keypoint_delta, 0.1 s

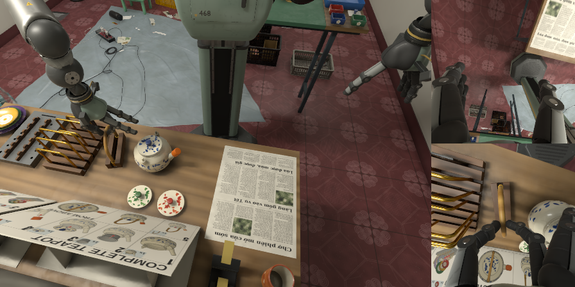R -361 579 454, 0 100 0, 99 0 13, 7, tips 0 -13 145, 23 100 132, 0 12 147, -23 100 132. L 435 415 462, 0 100 0, -100 0 5, 126, tips 0 76 145, 23 -74 147, 0 -74 147, -23 -74 147. Base. Camera 1506, 0 82 57, 100 0 0

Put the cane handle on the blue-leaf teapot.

R500500500508500501493500499t500510495i500495504m500484492r500494505 L500500500 B500500500
